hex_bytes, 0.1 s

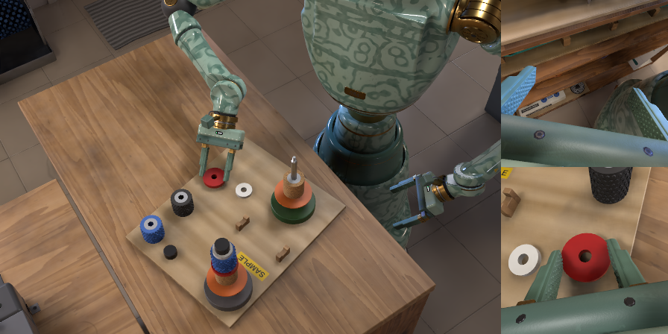R -144 1300 945, -20 67 -72, -96 -1 27, 52. L 338 1459 936, -78 63 2, 6 4 100, 110. Base. Camera 2196, -3 80 60, 100 4 0

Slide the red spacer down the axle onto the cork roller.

8C578E7978278037D89D2800800800800800800000800800800
